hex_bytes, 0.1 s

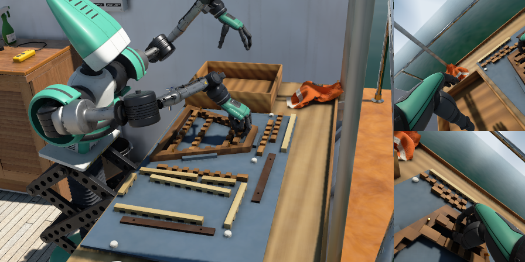R 114 781 1422, 0 100 8, 96 2 -29, 0, tips 15 33 124, 22 62 125, 6 34 76, -13 62 121, -19 33 63. L 118 576 1764, 0 100 0, -95 0 32, 96, tips 15 12 123, 21 -106 124, 4 -106 125, -12 -107 122, -28 -104 102. Base. Camera 1677, -3 48 88, 100 6 0

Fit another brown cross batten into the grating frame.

800802812800800800FFF800800800800800800800800800800800800800800800800800800800800800000800800800800800800800800800800800800800800800800800800
